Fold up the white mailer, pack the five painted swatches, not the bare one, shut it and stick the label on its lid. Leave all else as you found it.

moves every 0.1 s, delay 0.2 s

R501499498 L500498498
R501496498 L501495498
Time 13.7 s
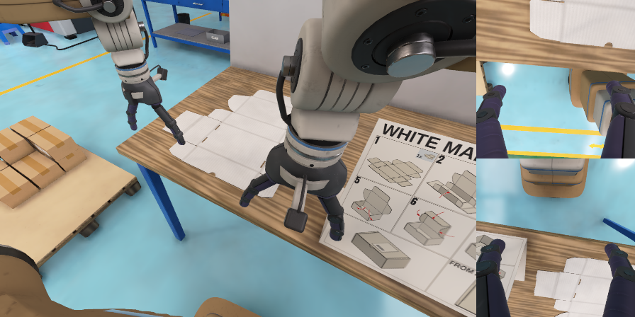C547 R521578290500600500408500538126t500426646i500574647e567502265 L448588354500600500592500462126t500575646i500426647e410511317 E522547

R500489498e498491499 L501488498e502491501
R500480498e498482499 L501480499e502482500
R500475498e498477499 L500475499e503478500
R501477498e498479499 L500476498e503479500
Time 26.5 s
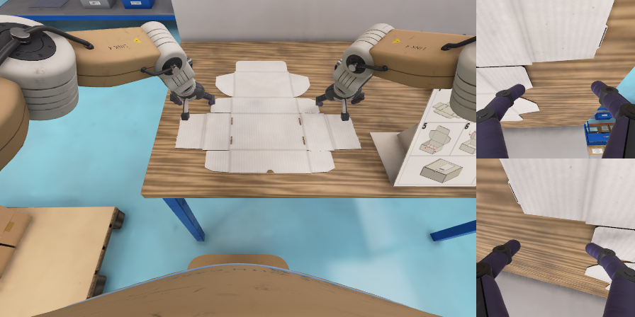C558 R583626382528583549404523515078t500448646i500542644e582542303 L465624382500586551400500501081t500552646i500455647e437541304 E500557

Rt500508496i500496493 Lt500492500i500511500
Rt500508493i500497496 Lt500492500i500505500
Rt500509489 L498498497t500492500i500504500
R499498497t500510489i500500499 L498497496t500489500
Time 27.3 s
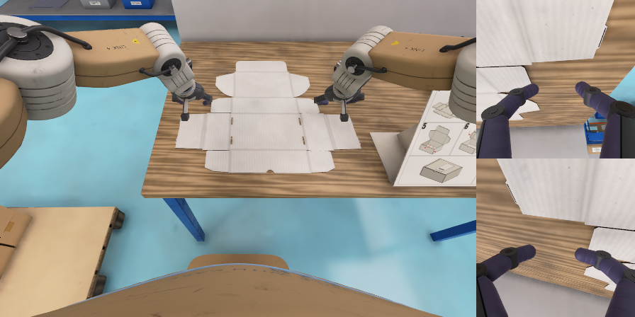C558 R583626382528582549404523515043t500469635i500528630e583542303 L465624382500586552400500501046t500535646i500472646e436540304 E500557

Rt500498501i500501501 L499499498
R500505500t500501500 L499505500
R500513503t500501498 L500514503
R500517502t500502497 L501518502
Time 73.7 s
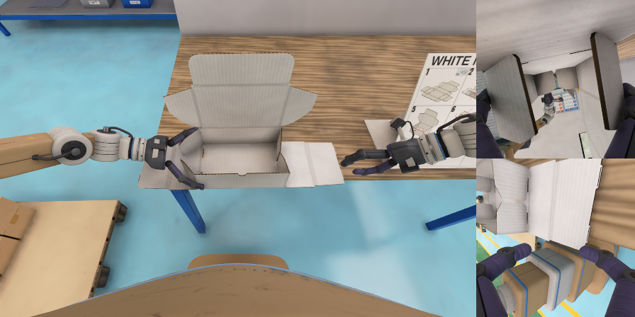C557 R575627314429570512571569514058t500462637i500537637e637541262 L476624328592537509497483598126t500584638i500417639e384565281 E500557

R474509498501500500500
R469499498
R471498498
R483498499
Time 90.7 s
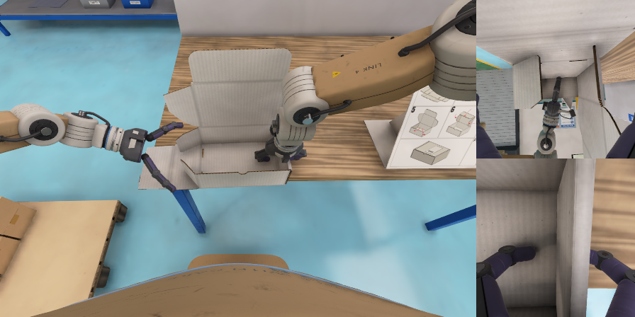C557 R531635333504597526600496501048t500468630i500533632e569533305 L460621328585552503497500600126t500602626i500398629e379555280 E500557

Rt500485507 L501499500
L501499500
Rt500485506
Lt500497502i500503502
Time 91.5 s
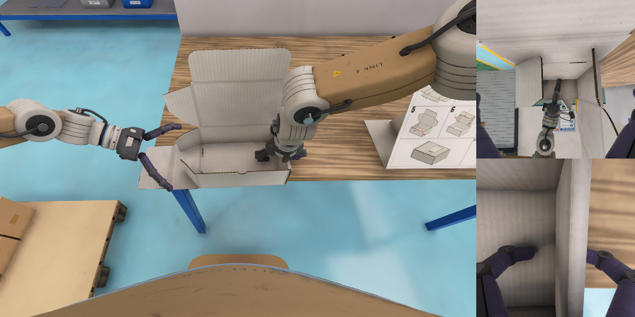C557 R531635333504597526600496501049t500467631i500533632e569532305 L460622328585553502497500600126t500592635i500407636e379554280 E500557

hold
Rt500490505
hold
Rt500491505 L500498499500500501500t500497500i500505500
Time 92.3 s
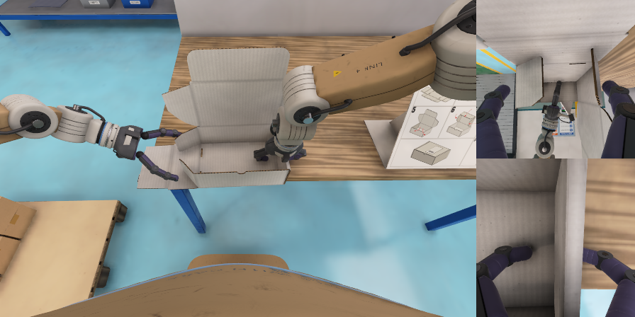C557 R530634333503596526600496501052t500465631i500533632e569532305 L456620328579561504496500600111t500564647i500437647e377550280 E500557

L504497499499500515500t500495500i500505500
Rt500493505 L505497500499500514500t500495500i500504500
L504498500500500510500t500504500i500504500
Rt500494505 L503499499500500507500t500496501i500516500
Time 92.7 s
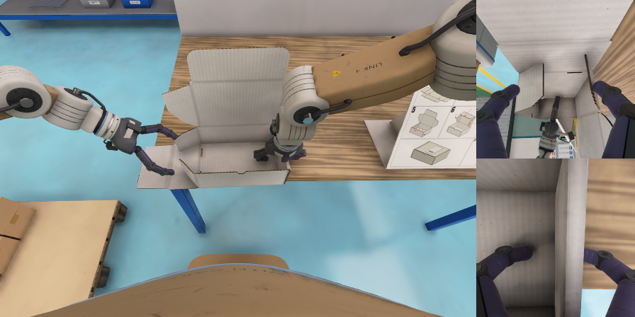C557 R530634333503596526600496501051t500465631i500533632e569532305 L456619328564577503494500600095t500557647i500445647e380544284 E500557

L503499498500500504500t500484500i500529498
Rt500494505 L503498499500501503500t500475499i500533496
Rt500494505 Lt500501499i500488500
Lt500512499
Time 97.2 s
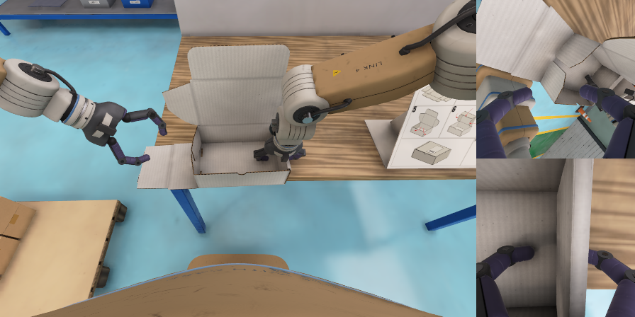C557 R530634333503596526600496501049t500467631i500533632e569532305 L450603323559580512562446557058t500538637i500463637e372532275 E500557

L488498495512514501500
L487500494512514501500
Rt500497504 L486505492512514501500
L482519488513513499500
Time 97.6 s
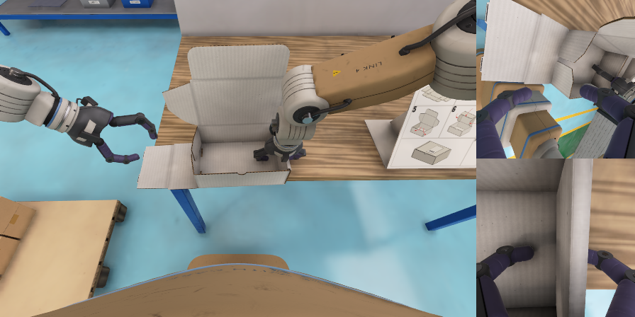C557 R530634333503596526600496501050t500466630i500533632e569532305 L444603321561578514573438529058t500538637i500463637e368533269 E500557

L478534484513512497500
L475542482514512496500
L477543482514512496500
L487545487510508497500
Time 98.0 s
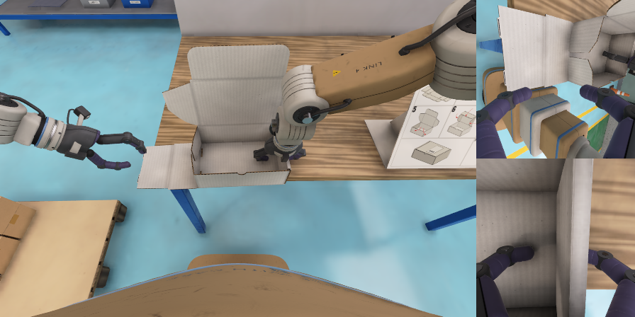C557 R530634333503596526600496501049t500467630i500533632e569532305 L436614316565574516574433505058t500538637i500463637e363539259 E500557

L499546493506504499500e507517514
L514530498
L525511500501500500500
L531500500
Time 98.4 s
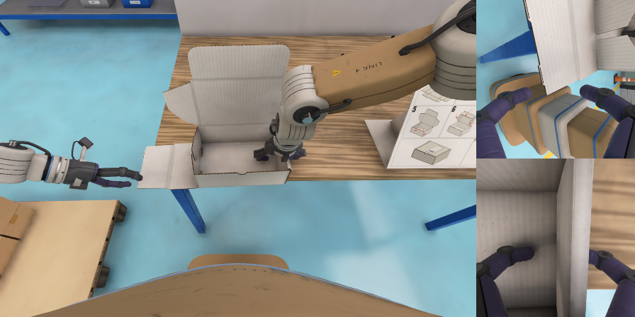C557 R530634333503596526600496501049t500467630i500533632e569532305 L432633311570569517571431489058t500538637i500463637e365546262 E500557

L530498501
L520498501
L508498499
L502498499
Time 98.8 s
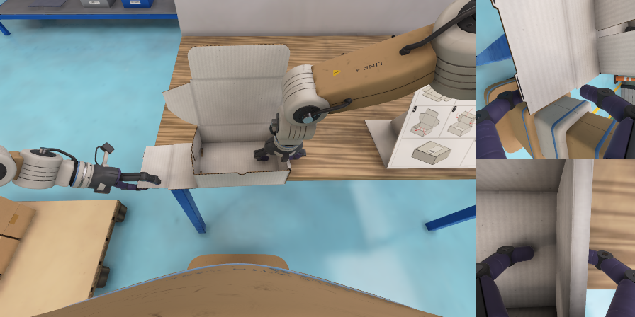C557 R530634333503596526600496501049t500467630i500533632e569532305 L444634312570569518571431489058t500538637i500463637e368548267 E500557

hold
Rt500497504 L501497499
L506484499500500499500
L511468500500501497500
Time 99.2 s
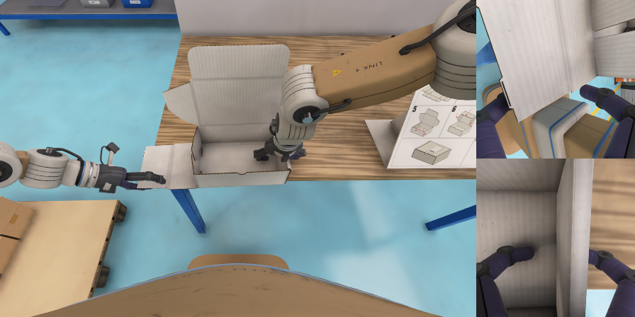C557 R530634333503596526600496501049t500467630i500533632e569532305 L444634312570569518571431489058t500538637i500463637e368548267 E500557

L512460503501501494500
L512459507501502491500
L513459510500503489500i500501500
L516461512500503488500i500502500
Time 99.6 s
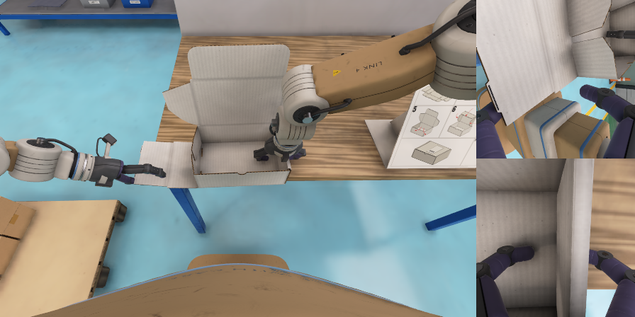C557 R530634333503596526600496501049t500467630i500533632e569532305 L448621313575564518566426488059t500538637i500462637e366544264 E500557

L519465512501503488500
L523467513501503488500i500503500e506498512
L528471514501503487500i500503500e510502518
L532475515501503486500i500504500e513506521
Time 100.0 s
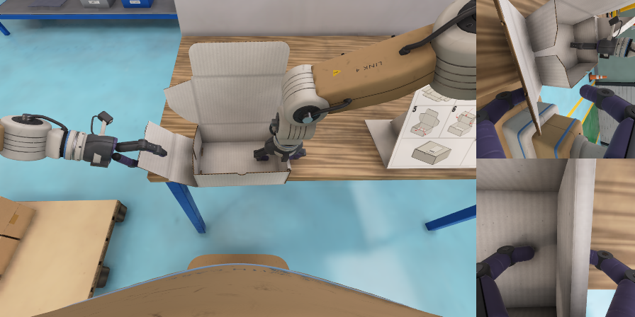C557 R530634333503596526600496501049t500467630i500533632e569532305 L457603319586549514550415484060t500538637i500461637e367542267 E500557

L534483515501503485500e516514522
L535491513501503484500
L528499509501502487500
L521506506501501491500
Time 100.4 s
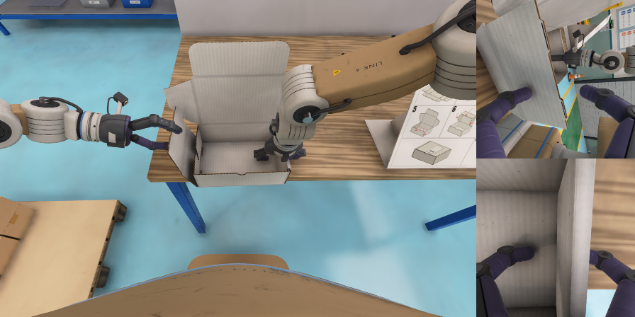C557 R530634333503596526600496501049t500467630i500533632e569532305 L471595326595529510530406481057t500538637i500465637e374547276 E500557

L508513503500500495500
L496519500i500498500
L491521498500499501500i500495501
L492521498500499502500i500493501
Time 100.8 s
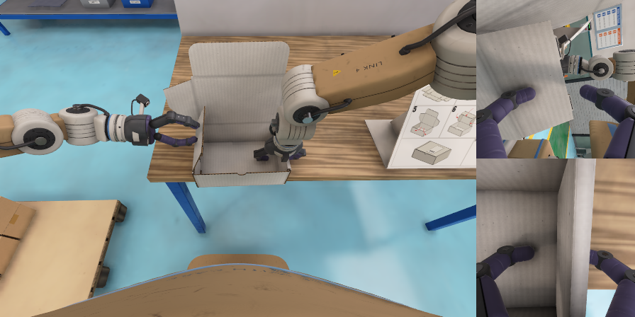C557 R530634333503596526600496501049t500467630i500533632e569532305 L475599328598520508521404481052t500538637i500469636e378554279 E500557

L496520498500499502500i500492502
L501517499500499503500i500495501
L504510500500498509500t500499500i500498501
L506504499499497515500i500501500
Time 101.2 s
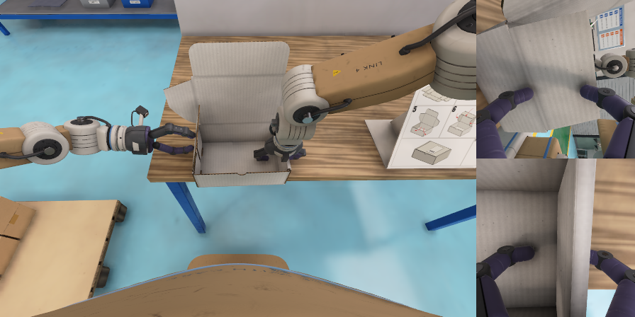C557 R530634333503596526600496501049t500467630i500533632e569532305 L472608327597522509524405481059t500538637i500462637e379557279 E500557

Rt500496504 L507501499499496518500
L507501499499496519500
L507500500499497519500i500501500
L507501500499497518500
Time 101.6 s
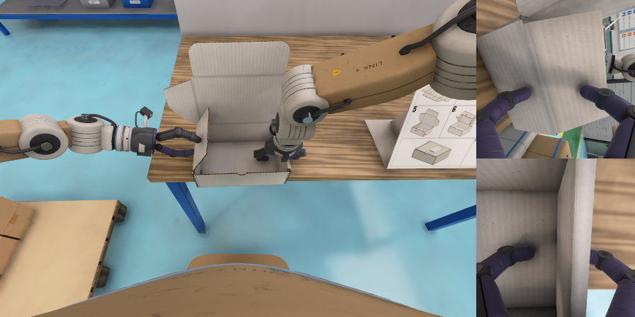C557 R530634333503596526600496501049t500467630i500533632e569532305 L474611328590542513543411484059t500538636i500462637e379550281 E500557

L507501500499496518500t500499501
L506501500499496519500
L506501500499496519500t500500501e521477520
L506502500499496519500
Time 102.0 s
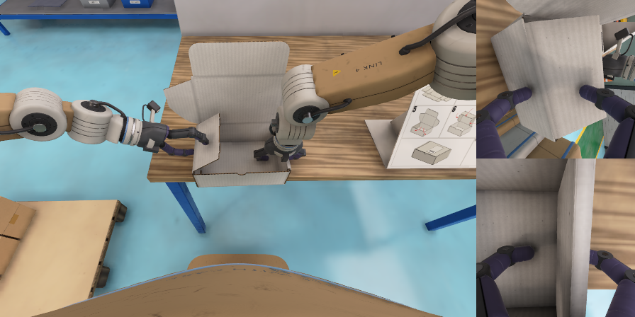C557 R530634333503596526600496501049t500467630i500533632e569532305 L476612328576563517565425488057t500537636i500463637e383542287 E500557

L505503500499496519500
Rt500496503 L505503500500496519500
L505503500500497519500
L505504500499497519500t500501500
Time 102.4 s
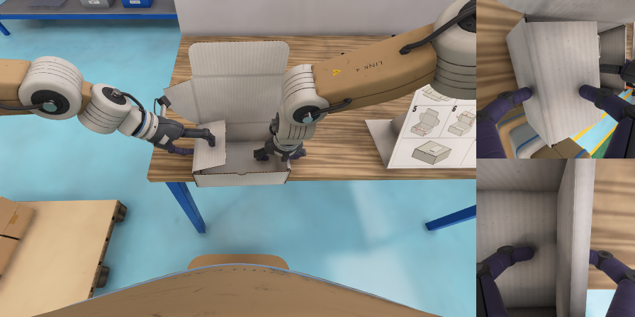C557 R530634333503596526600496501049t500467630i500533632e569532305 L478614328552583520585448494057t500537637i500463637e394533295 E500557

L504506501499496519500
L503509501499496519500
Rt500497504 L502513500500497512500
L501517499
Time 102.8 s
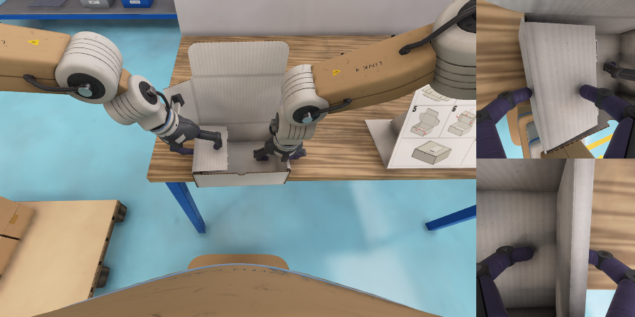C557 R530634333503596526600496501050t500466630i500533632e568532305 L478617329531593521595469498058t500538637i500463637e412527302 E500557

L500512498
L500504499500500501500
Rt500497504
hold
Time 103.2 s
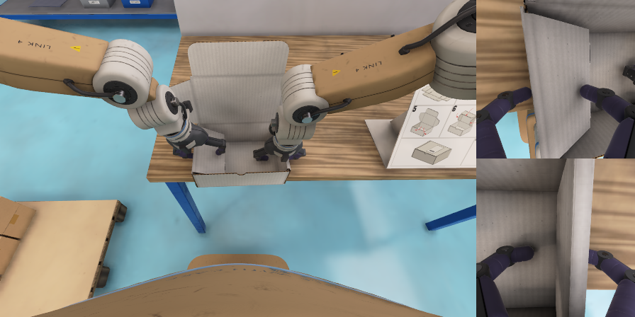C558 R530634333503596526600496501049t500467630i500533632e568532305 L478622329524595521597475500059t500538637i500463637e416530303 E500557

Li500505493
L500501499
L499504500i500503497
L499506500500500501500t500494498i500504502
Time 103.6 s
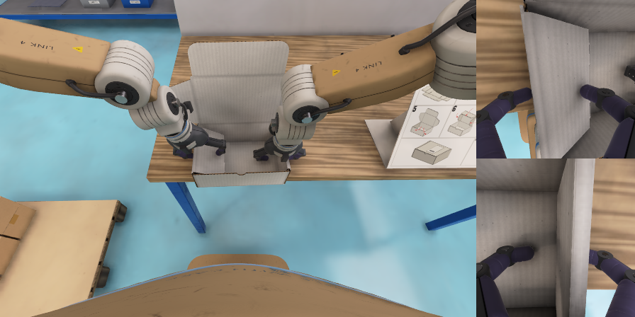C557 R530634333503596526600496501049t500467630i500533632e568532305 L478623329524595521597476500055t500538637i500466633e416530303 E500557

L498508500500499502500i500503504
L498508500500499504500t500493497i500505500
L498508500501499505500t500496498i500505498
L498508500500499505500t500497499i500503498
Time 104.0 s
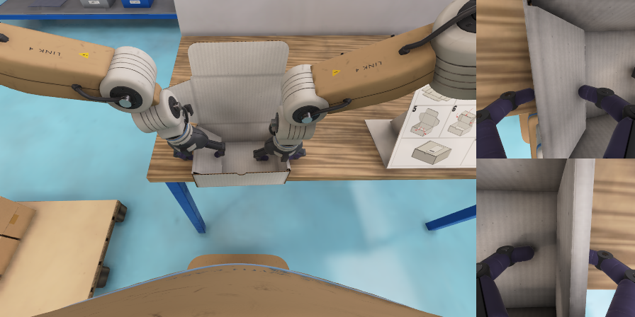C557 R530634333503596526600496501049t500467630i500533632e568532305 L477627329520596521598480501047t500534634i500470634e417532304 E500557

Rt500498504 L498508500500499506500t500498499
L497507499500499507500t500496497i500505496
L497506499500499506500t500494495
L497505499500499505500
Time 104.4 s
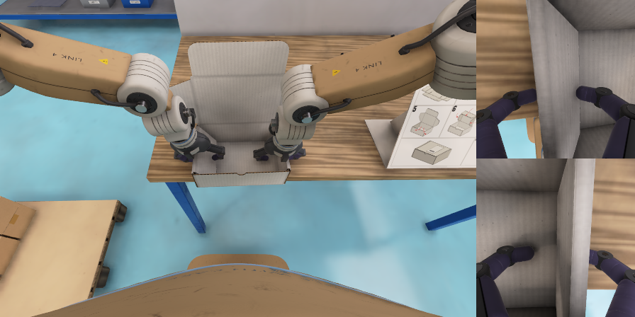C558 R530634333503596526600496501049t500467630i500533632e568532305 L476630330513597521599487502042t500532633i500473632e423533305 E500557

L498504499500499504500i500503499
L498502499500499503500t500494499i500505499
Lt500494499i500506499
Lt500494499i500506498
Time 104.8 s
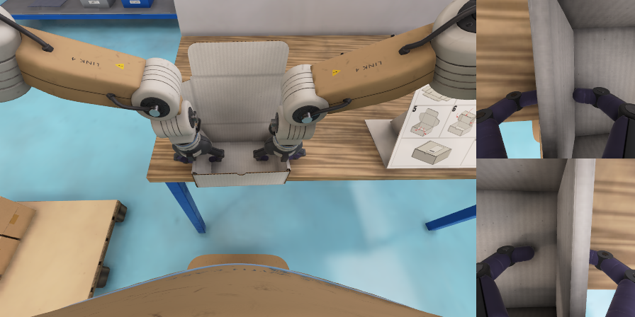C558 R530634333503596526600496501049t500467630i500533632e568532305 L474632330506598521600493504031t500526629i500479629e427534305 E500557

R500499499500500500500 Lt500494498i500506498
Lt500493498i500506498
Lt500492498i500508498
Lt500492498i500509497
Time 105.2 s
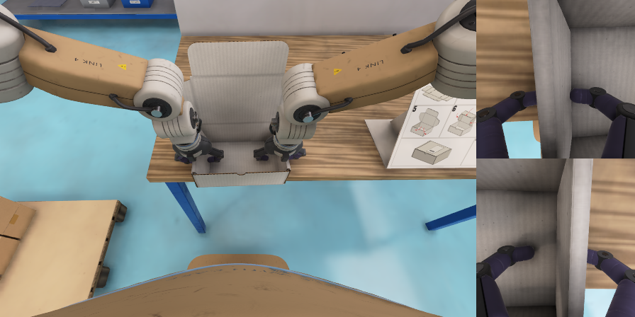C558 R529633333502597526600497501049t500467632i500533632e568532304 L474632329506598521600493504027t500524629i500481628e427534305 E500557

L500499499t500491497i500511496
Rt500497502 Lt500491496i500512495
R501501499 Lt500491496i500513494
R502503499500500499500 L499500499t500490496i500514494
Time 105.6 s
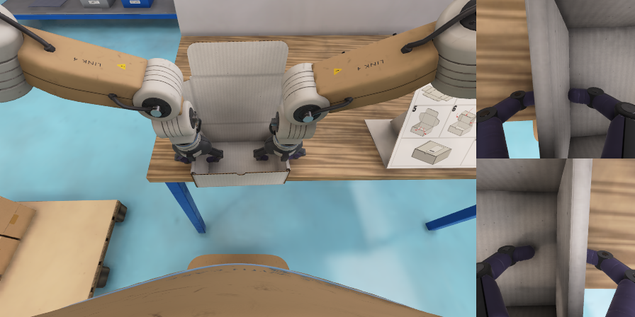C558 R529633333503596526600497501049t500467632i500533632e568532305 L474632329506598521600493504025t500522630i500481629e427533305 E500557

R504507498500500498500t500497501 L498501499i500515493
R504508498500500497500 L497502499t500489495i500516493
L496502499
R504507497 L495502499t500488494i500516492
L495503499
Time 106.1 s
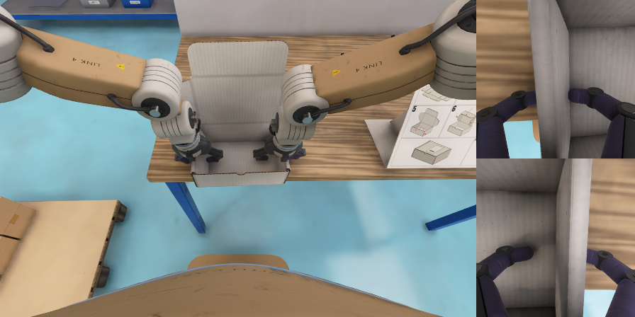C557 R530634333504596527600496501050t500466630i500533632e568532305 L474632330507598521600492504024t500522630i500482629e426534305 E500557

Rt500499504 L495503499t500487494i500516491
hold
hold
Rt500500505
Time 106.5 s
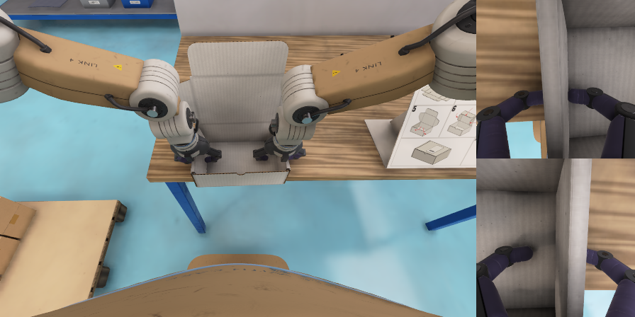C557 R530634333503596527600496501051t500466630i500533632e568532305 L473632330507598521600492504018t500520628i500486628e425534305 E500557

hold
hold
hold
hold
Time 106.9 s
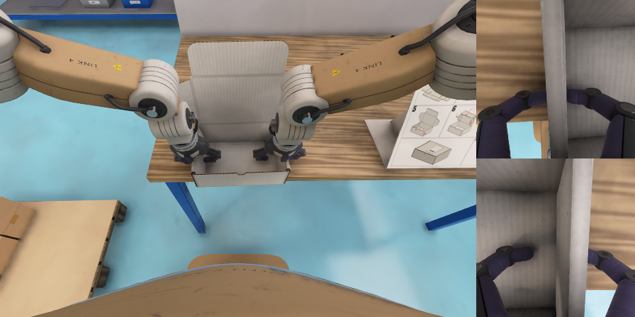C557 R530634333503596527600497501050t500467630i500533632e568532305 L473633330507598521600492504016t500519628i500487628e425534305 E500557

hold
hold
Rt500500504
hold
hold
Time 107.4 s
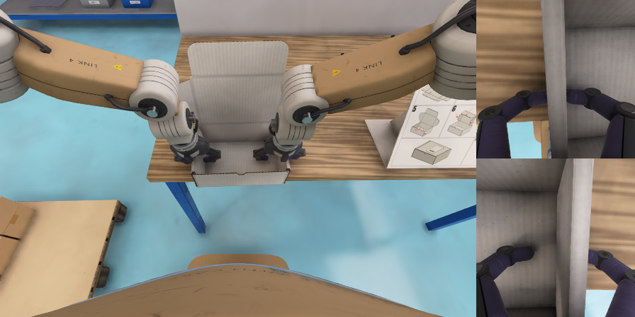C557 R530634333503596527600497501049t500467630i500533632e568532305 L473633330507598521600492504015t500518628i500487628e425534305 E500557

hold
hold
hold
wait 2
Lt500487496i500517491
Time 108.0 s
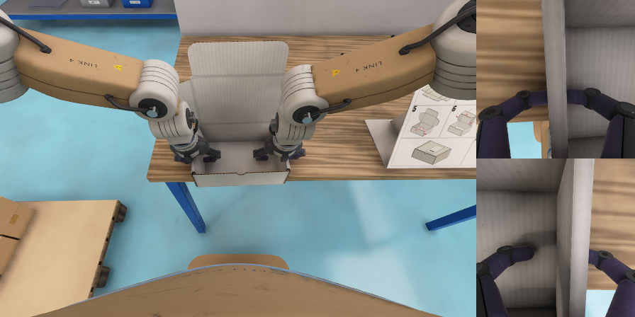C557 R530634333503596527600497501049t500467630i500533632e568532305 L473633330507598521600493504015t500518628i500487628e425534305 E500557

hold
hold
Lt500489496i500516491
Lt500491497i500513494
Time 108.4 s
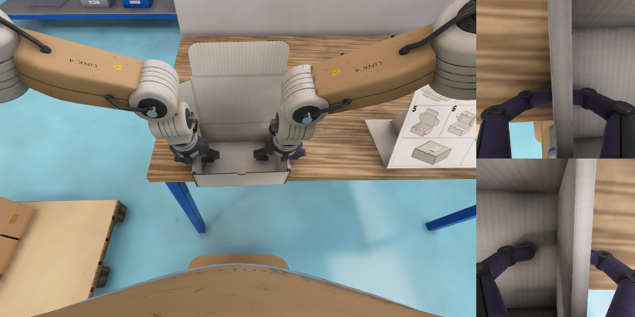C557 R530634333503596526600496501048t500468630i500533632e568532305 L472633330506598521600493504005t500513627i500491626e425534305 E500557

Rt500498504 Lt500490496i500514493
Lt500490495i500515492
Rt500497504 Lt500488494i500516491
hold
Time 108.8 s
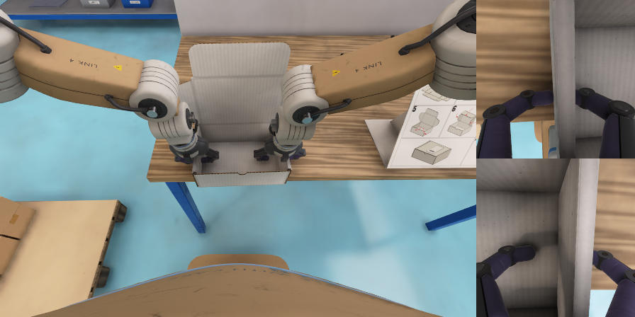C557 R530634333503596526600496501048t500468630i500533632e568532305 L472633330506598521600493503005t500513628i500491627e425534305 E500557

hold
L500504499
L499507499
Rt500497504 L499508499
L498509499
Rt500497504 L498510499
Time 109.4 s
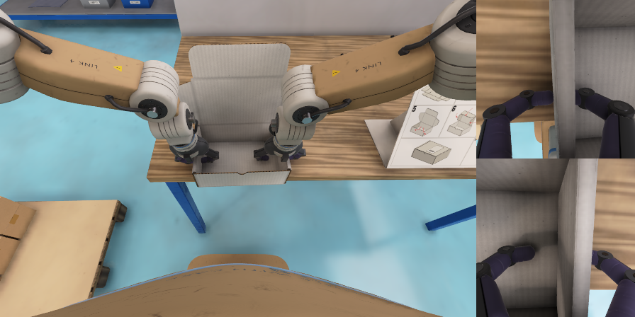C557 R530634333503596527600496501049t500468630i500533632e568532305 L472633330506597521600493503005t500512628i500491627e425534305 E500557

L498511499
hold
hold
hold
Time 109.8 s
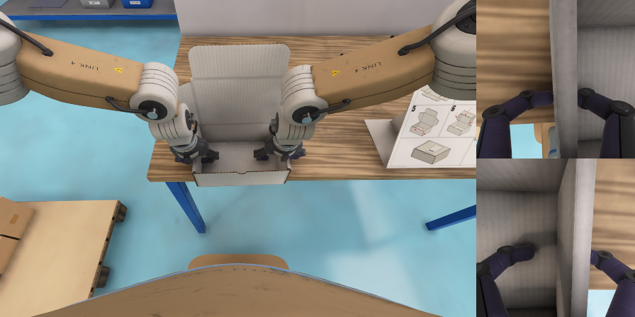C557 R530634333503596527600496501049t500467630i500533632e568532305 L472634330506597521600493503005t500513627i500491626e425535306 E500557

hold
R503503498497498500500t500503502i500495499 L500502499499499504500t500491497i500512495
R503501498494496503500t500503500i500494498 L501497499499499507500t500497499i500505498
R504500498t500508498i500487496 L501496499500499506500t500501500i500500499
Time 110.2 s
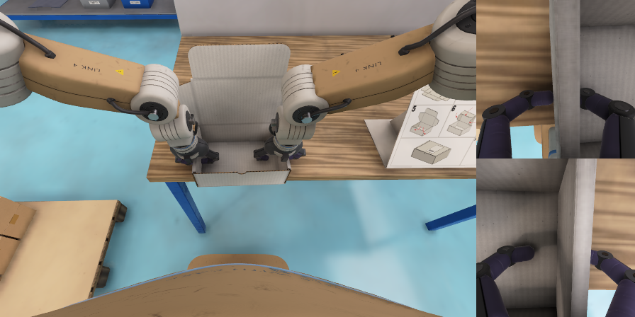C557 R530634333503597526600497501049t500467630i500533632e569532305 L472635330506598521600493504005t500512627i500491627e427535306 E500557

R504499498499498500500t500514494i500481491 Lt500504500i500497499
Rt500501500i500502501 Lt500506500i500495499
Lt500515500i500483501
Lt500514502i500484503
